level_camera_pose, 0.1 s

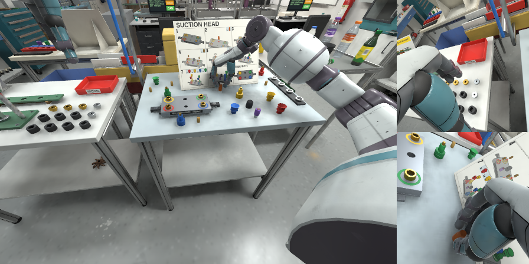R 113 336 674, 0 100 0, -93 0 36, 15, tips 22 40 153, 34 75 154, 9 77 154. L -332 109 409, 0 100 0, 62 0 -78, 119, tips 22 14 152, 30 -130 154, 6 -130 154. Base. Camera 374, 0 71 71, 100 0 0
R528584419500600500407500536015t500500500i500500500m500500500 L417527352500600500562500422119t500500500i500500500m500500500 B500500500

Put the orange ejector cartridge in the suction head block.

R528584418500600500407500536009t500503500i500496500m500495500
